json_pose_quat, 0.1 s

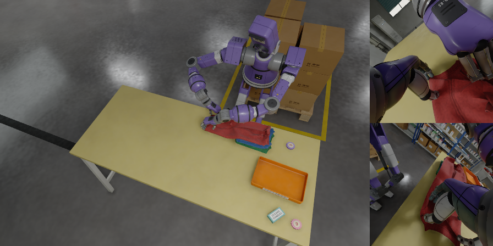R 363 -216 35, 0 0 -100, 0 100 0, 41, tips 14 19 124, 21 75 125, 4 75 125, -13 75 122. L 483 -220 35, 0 0 -100, -1 100 0, 42, tips 15 -18 124, 21 -75 125, 4 -75 125, -13 -76 122. Base. Camera 1439 72 1432, -53 -27 -80, -39 92 -5
{"right": {"position": [0.363, -0.216, 0.035], "rotation": [0.000, -0.001, 1.000, 0.000], "gripper": 0.041, "thumb": [0.014, 0.019, 0.124], "index": [0.021, 0.075, 0.125], "middle": [0.004, 0.075, 0.125], "ring": [-0.013, 0.075, 0.122]}, "left": {"position": [0.483, -0.220, 0.035], "rotation": [0.001, 0.003, -1.000, 0.001], "gripper": 0.042, "thumb": [0.015, -0.018, 0.124], "index": [0.021, -0.075, 0.125], "middle": [0.004, -0.075, 0.125], "ring": [-0.013, -0.076, 0.122]}, "base": [0.000, 0.000, 0.000]}

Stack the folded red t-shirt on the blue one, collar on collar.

{"right": {"position": [0.363, -0.216, 0.024], "rotation": [0.001, -0.001, 1.000, 0.000], "thumb": [0.015, 0.019, 0.124], "index": [0.021, 0.076, 0.125]}, "left": {"position": [0.483, -0.220, 0.024], "ring": [-0.013, -0.075, 0.122]}}
